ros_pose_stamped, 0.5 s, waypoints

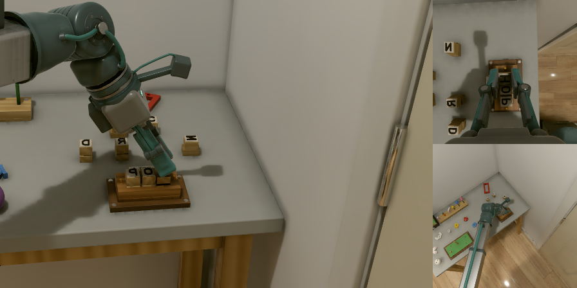R 728 524 62, 50 0 -86, -1 -100 0, 21. Camera 587 -300 605, 22 82 -52, 97 -21 7
pose: {position: {x: 0.7279, y: 0.5243, z: 0.0624}, orientation: {x: 0.966, y: -0.003, z: 0.260, w: 0.001}}
gripper: {position: 0.0207}

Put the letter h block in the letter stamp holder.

pose: {position: {x: 0.7279, y: 0.5241, z: 0.0501}, orientation: {x: 0.966, y: -0.003, z: 0.260, w: 0.001}}
gripper: {position: 0.0111}
